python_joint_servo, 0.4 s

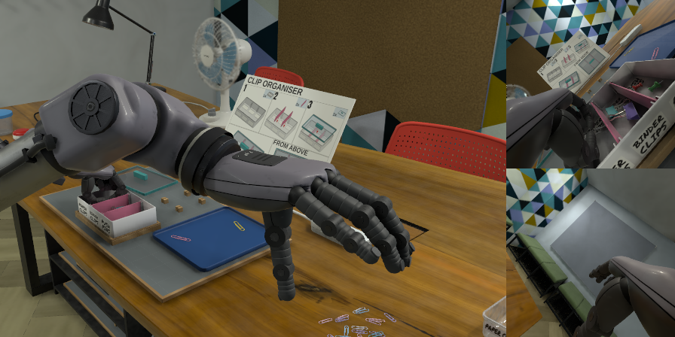R joints 25 0 95 150 55 -160, 691 -244 335, 47 -31 -83, 79 -27 55, 96, tips 15 -12 123, 26 105 124, 5 106 125, -16 106 122, -40 102 103. L joints -43 29 88 -57 -29 106, 223 500 41, 14 22 -97, -81 -54 -24, 0, tips 15 -35 109, 22 -54 110, 5 -44 63, -12 -42 57, -28 -40 51. Torso joints 566. Base. Camera 636 -648 589, -5 93 -37, 100 5 0
right.servo_j([0.437, 0.000, 1.657, 2.616, 0.959, -2.793])
right.gripper.move(0.096)
right.move_thumb(0.015, -0.012, 0.123)
right.move_index(0.026, 0.105, 0.124)
right.move_middle(0.005, 0.106, 0.125)
right.move_ring(-0.016, 0.106, 0.122)
right.move_little(-0.040, 0.102, 0.103)
left.servo_j([-0.744, 0.503, 1.535, -1.002, -0.509, 1.847])
left.gripper.move(0.000)
left.move_thumb(0.015, -0.035, 0.109)
left.move_index(0.022, -0.054, 0.110)
left.move_middle(0.005, -0.044, 0.063)
left.move_ring(-0.012, -0.042, 0.057)
left.move_little(-0.028, -0.040, 0.051)
torso.move(0.566)
base.move(0.000, 0.000, 0.000)

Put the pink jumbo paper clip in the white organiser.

left.servo_j([-0.777, 0.526, 1.604, -0.938, -0.545, 1.799])
left.gripper.move(0.011)
left.move_thumb(0.015, -0.029, 0.109)
left.move_index(0.023, -0.063, 0.110)
left.move_middle(0.005, -0.044, 0.069)
left.move_ring(-0.012, -0.041, 0.062)
left.move_little(-0.028, -0.039, 0.056)
